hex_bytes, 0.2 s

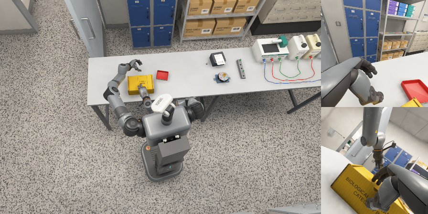R -122 1659 832, -20 78 59, -24 -62 75, 48, tips 17 14 123, 26 79 125, 6 80 125, -13 40 66. L -130 1615 1044, 63 78 2, 3 0 -100, 51, tips 17 -13 123, 27 -80 124, 6 -80 124, -13 -40 67. Base. Camera 2639, 3 93 38, 100 -3 0

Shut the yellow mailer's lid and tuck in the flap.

7FC7FA8028008008007EC800800800800800800800800800800800800800800800800800800795800800800800800800800800800800800800800800800
